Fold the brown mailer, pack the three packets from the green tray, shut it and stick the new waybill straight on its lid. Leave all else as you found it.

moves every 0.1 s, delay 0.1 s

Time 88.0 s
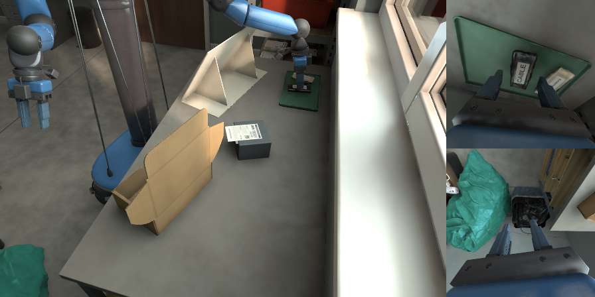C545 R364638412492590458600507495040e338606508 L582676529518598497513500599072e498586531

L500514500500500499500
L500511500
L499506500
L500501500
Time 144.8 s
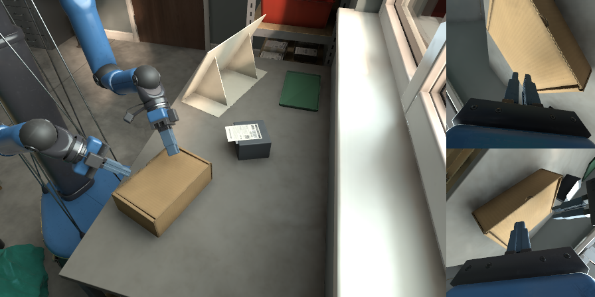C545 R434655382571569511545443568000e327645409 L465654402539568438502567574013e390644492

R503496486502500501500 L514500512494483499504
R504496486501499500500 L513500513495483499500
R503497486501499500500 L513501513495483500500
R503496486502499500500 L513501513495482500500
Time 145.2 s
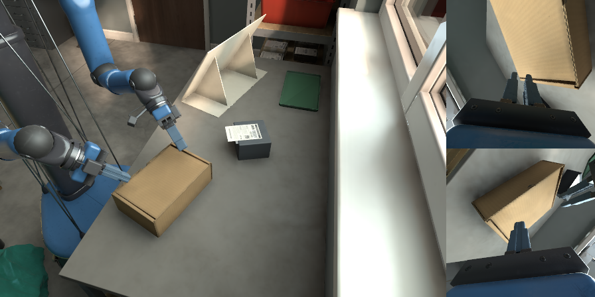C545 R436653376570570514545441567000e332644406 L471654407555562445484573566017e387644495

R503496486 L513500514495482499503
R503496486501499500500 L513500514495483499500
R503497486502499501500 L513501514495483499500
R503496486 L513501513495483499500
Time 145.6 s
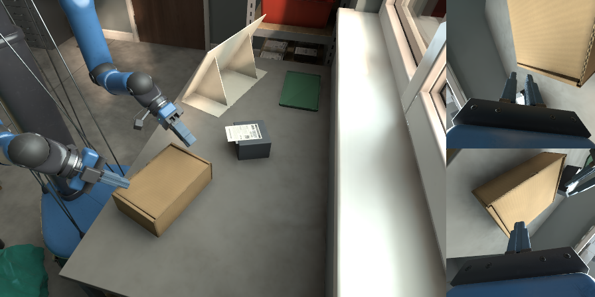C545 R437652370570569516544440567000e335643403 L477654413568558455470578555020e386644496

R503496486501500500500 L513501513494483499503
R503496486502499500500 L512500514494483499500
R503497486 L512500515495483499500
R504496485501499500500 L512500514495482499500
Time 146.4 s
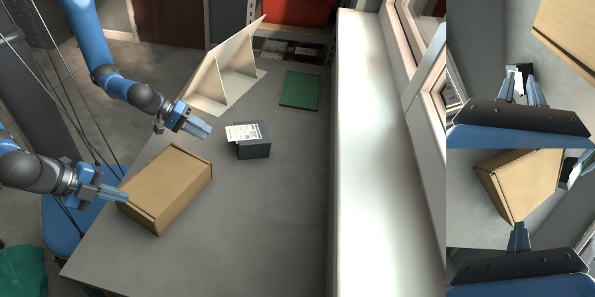C545 R440649357569569522543437564000e345639392 L488655426585551490451585518027e389644491

R503496486501499500500 L511501515494483499503
R503496486502499500500 L511502515495483499500
R503496487 L510501513496484499500
R502498492 L506500508497490500500
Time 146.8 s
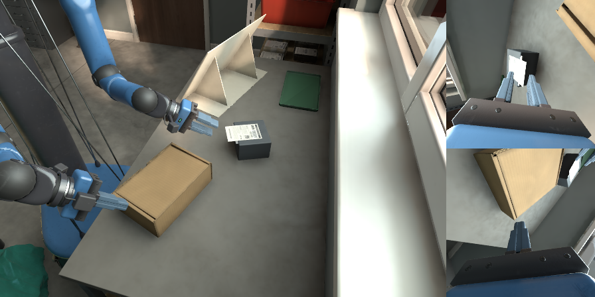C545 R441647350568569525542435564000e348636387 L493656433586550508450587497030e393643487

hold
hold
hold
hold
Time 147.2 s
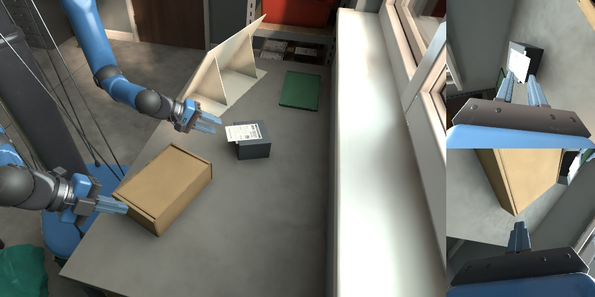C545 R442647349568569524542435564000e348636386 L494656434586550512450586492030e394642487

L508508501
L516516503
L517516504
L514513503
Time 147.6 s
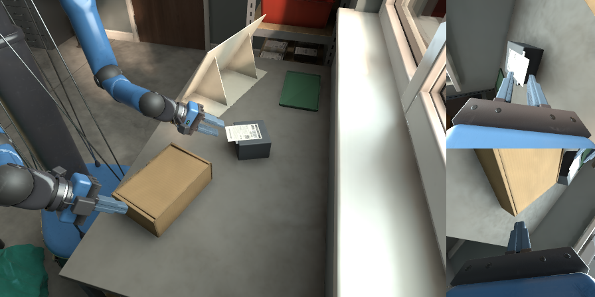C545 R442647349568569524542435564000e348636386 L498659434586550512450586493030e395642486

L510509502
L508506502
L508504502
L509501502
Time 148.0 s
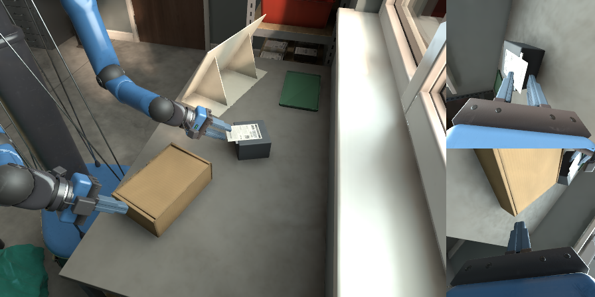C545 R442647349568569524542436564000e348636386 L503664436586550512450586493030e398641485

L506495501501500500500
L502490500
L502489500
L503491501500500500489
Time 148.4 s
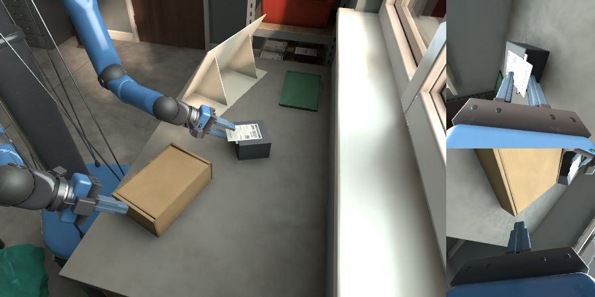C545 R442647349568569524542436564000e348636386 L506662436586550513450587493030e399641484

L502496501
L501501500500500500484
L500503500
L499503500
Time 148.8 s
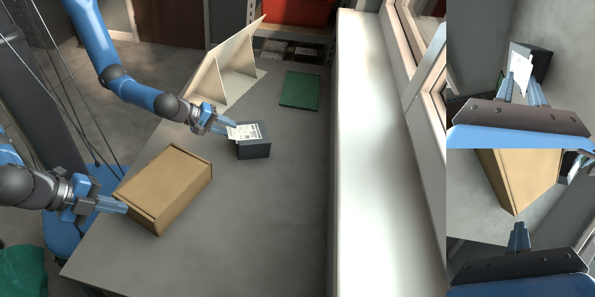C545 R442647349568569524542436564000e348636386 L507661436586550513450587493025e399641484

L499503500
L499503499
L498505499
L497506500
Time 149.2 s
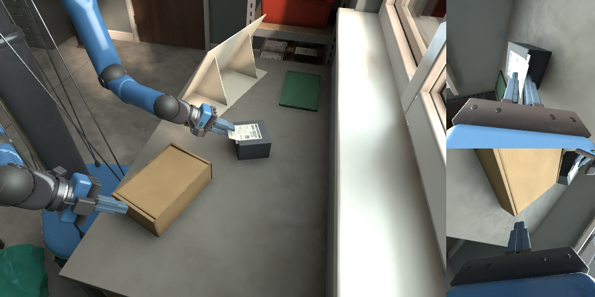C545 R442647349568569524542436564000e348636386 L506662436586550513450587493014e399641484

hold
hold
L499500500500500499486
hold
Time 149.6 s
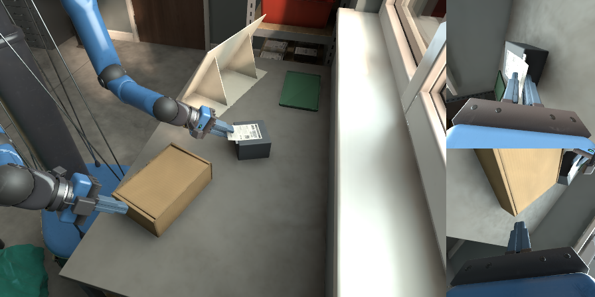C545 R442647349568569524542436564000e348636386 L506664436586550513450587493014e399641484

hold
hold
hold
L498505500500500502500
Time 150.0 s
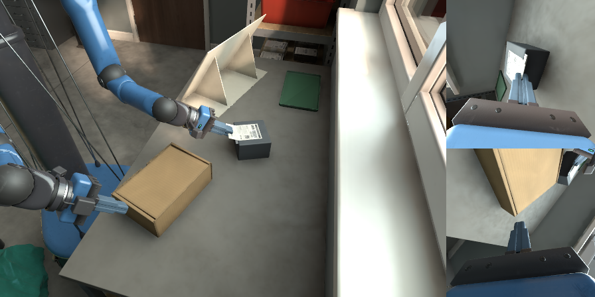C545 R442647349568569524542436564000e348636386 L506662436587548513452588493000e398641485

hold
hold
hold
L498496500
L498487500
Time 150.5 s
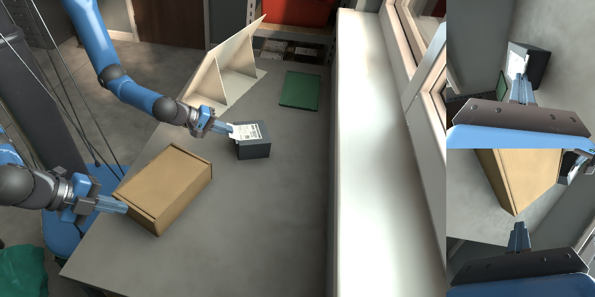C545 R442647349568569524542436564000e348636386 L506662436587548513452588493000e398641485

L498480500
L498478500
L499479500
L498480499
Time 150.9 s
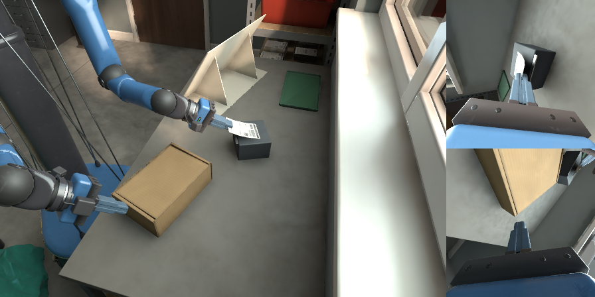C545 R441647349568569524542435564000e348636386 L505654436586550512451587493000e399641484

L486480490500502500500
L473480481500504500500
L468486476500509500500
L469492473500514499500
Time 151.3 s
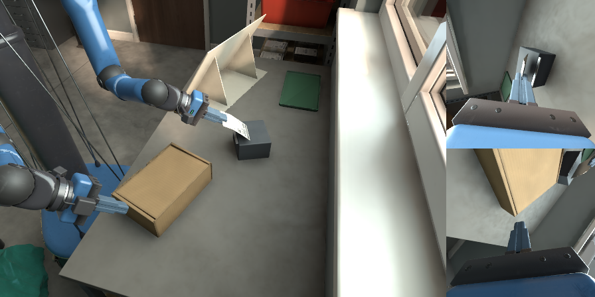C545 R442647349568569524542436564000e348636386 L499646432586550510451587495000e398641483

L468496469500516499500
L465497466500515499500
R500500500 L464497465499515500500
L463496465499515500500
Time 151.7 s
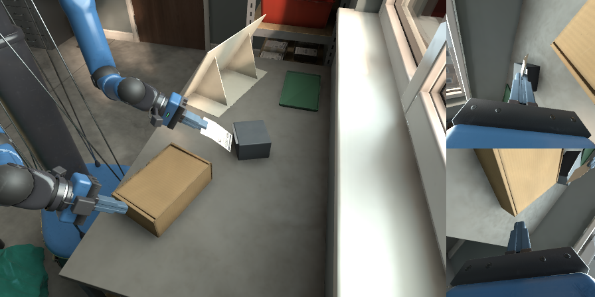C545 R442647349568569524542436564000e348636386 L482644416587549488452587507000e390643486

L462496465500515499500
L462496465500515499500
L462496465500515499500
L462496465500515500500
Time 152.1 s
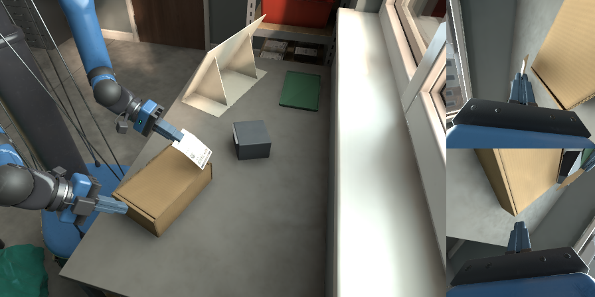C545 R442647349568569524542436564000e348636386 L467642402583548470455588516000e387643487

L462496465499515500500
L465496468499514499500
L478498481500508500500
L493499494
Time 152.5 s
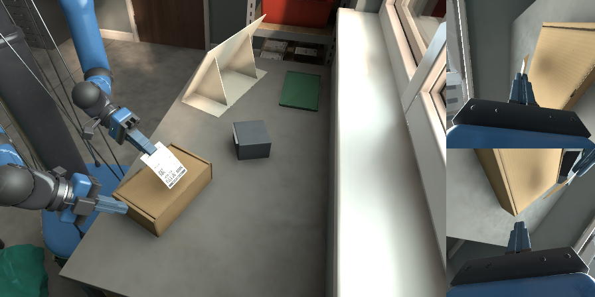C545 R442647349568569524542436564000e348636386 L449640386574547452461588526000e385643485

L500500500500501500500
hold
hold
R511508509501500501500 L500509500497500496500
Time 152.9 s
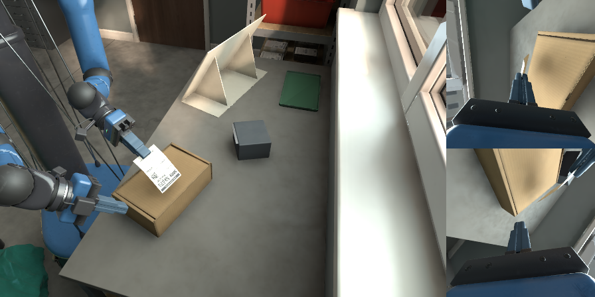C545 R442647349568569524542436564000e348636386 L449640385573547451461588527000e385643485

R523515518 L500519500494500492500
R528516522 L500525500494500492500
R527514524 L500526501496500494500
R524510527 L497522502497500495500
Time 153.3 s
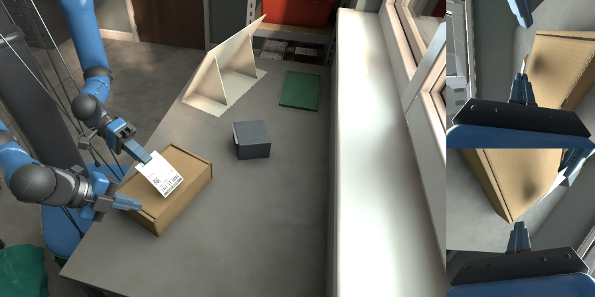C545 R451653357567569525543435563000e352635389 L449649385578536448470593520000e383644492

R522505530 L495516503498501496500
R520503531 L495513503498501497500
R519504530 L495513504498500497500
R515509523 L495513503498500497500
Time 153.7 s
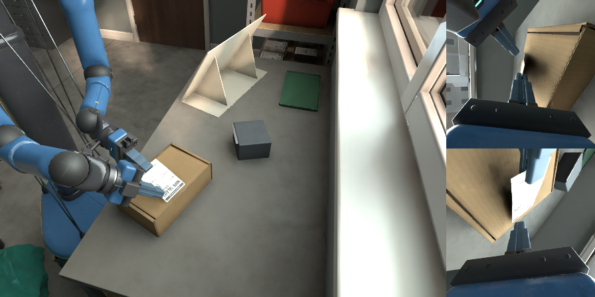C545 R461656370568569525543435563000e355636394 L447656386579529446476596517000e381645496

R510512514 L496512502498500498500
R504513506 L498508501
R501511502 L499502501500500499510
R500506500500500500500 L500498501500500499509
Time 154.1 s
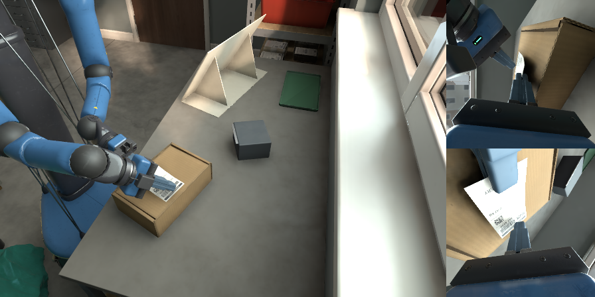C545 R465661375568569525543435563000e355636396 L446661387580526446479597515000e381645497

L500496500500500500516
L500495500
L499496501
hold
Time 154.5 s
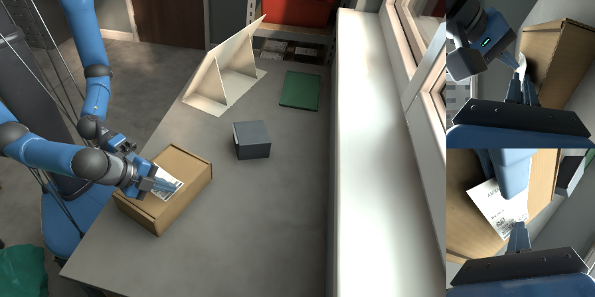C545 R465661375568569525543435563000e355636396 L446659387580526446479597515011e381645497

L500499501
L496498507501500501500
L492497515502500503500
L490496519502500503500
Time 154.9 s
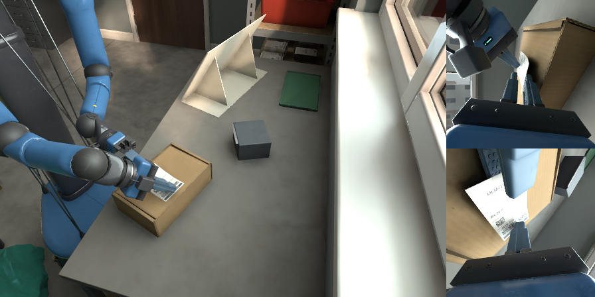C545 R465661375568569525543435563000e355636396 L445659389580527446478596515016e381645499

L489496519502500503500
L489497518502500503500
L491496519502499504500
R500497500 L500490524505499507500
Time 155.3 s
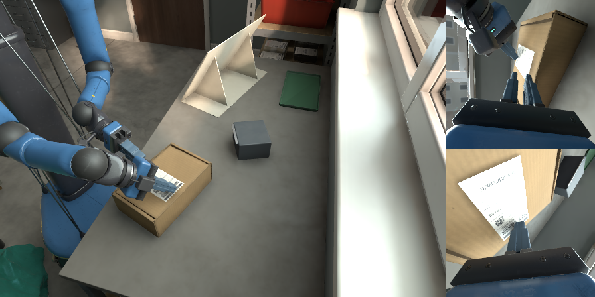C545 R465661375568569525543435563000e355636396 L439657398578533447473594519016e379645508

R497493502 L508484528507500510500
R484494511 L510480530508500512500
R472499519 L509481528508500511500
R479505514 L505488517505500506500
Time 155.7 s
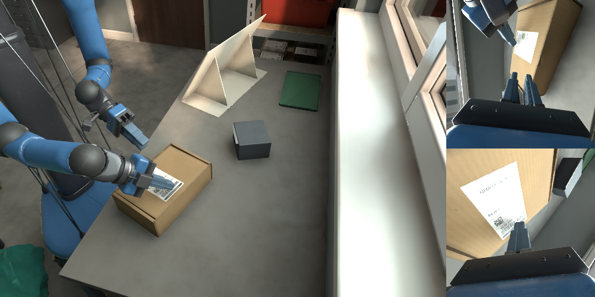C545 R462660377567570525543436563000e353637397 L442651409573548451460588527016e377645512

R492508505 L501496505
R500502500
R499495501
R485494510
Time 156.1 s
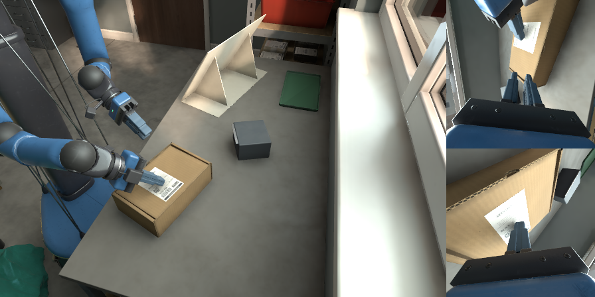C545 R456661381568569525543435563000e347640400 L443648414570554453456584531016e377645511

R472498519
R478504515
R492509506
R500507500 L501500500500500501500
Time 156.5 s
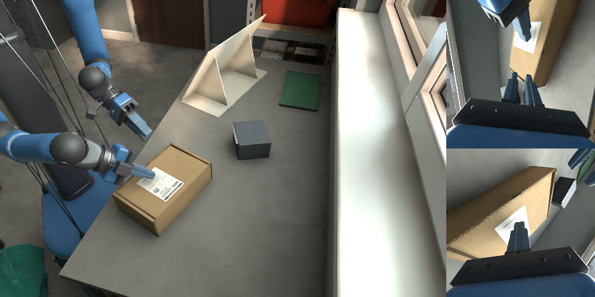C545 R448661387568569525543436563000e339642405 L443648413570554453456584531016e377645511

R502503499
hold
hold
R499483496 L508495507501500501513
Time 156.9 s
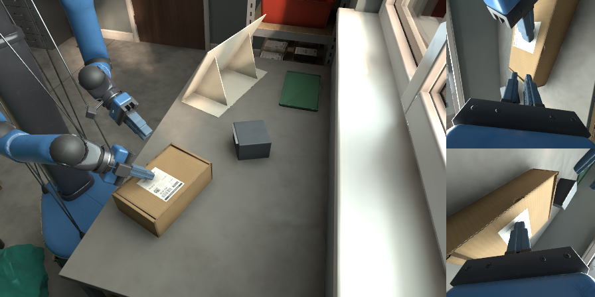C545 R448662387568569525543435563000e339642405 L443648414569554453455584531016e377645511

R497465491500500500522 L516489514502500502525
R491462482 L518487517501500502500
R485468474500500500540 L518488518502500502538
R482472470500500500540 L518487517502500503500
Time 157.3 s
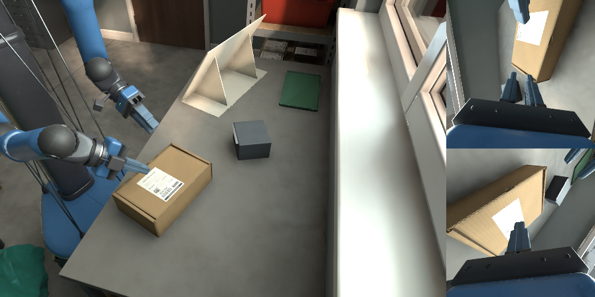C545 R445649381568569525543435563000e342641401 L450643420568557454453582532034e376645510

R481474468500500500540 L518487517502500503526
R482475467500500500540 L518488517502500502500
R482475467500500501540 L519488517502499502512
R481475467500500501537 L519487517502499503500
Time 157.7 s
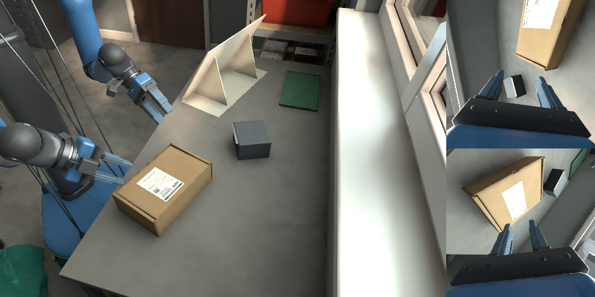C545 R438639368568569525543435563043e344640395 L457639426565561455450579535068e377645507

R483477470 L517488516
R489486482 L510493510501500501500
hold
hold
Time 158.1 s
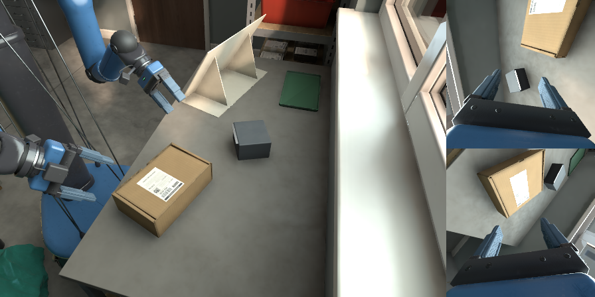C545 R431630356567570525543435563080e346637387 L464634433564564457447577536080e381645502

hold
hold
hold
hold
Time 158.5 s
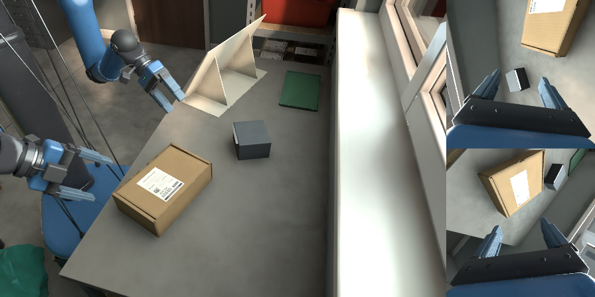C545 R431629356567570525543436563080e346637387 L464634433564564457447577536080e381645502

hold
R500499500
hold
hold
